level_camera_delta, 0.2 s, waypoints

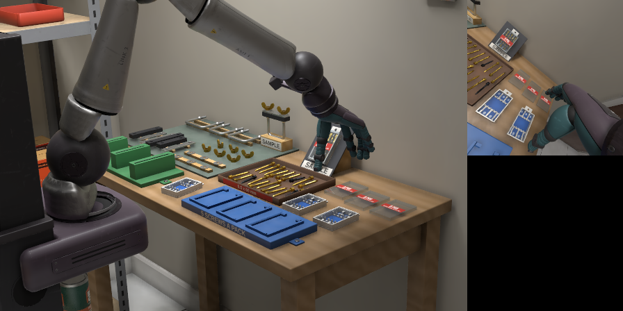R 195 514 1464, 0 100 0, 76 0 65, 96, tips 15 -12 123, 21 106 124, 4 106 125, -13 107 122, -28 104 102. Base. Camera 653, -1 32 95, 100 4 0

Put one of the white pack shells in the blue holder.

R500527500 B500500500
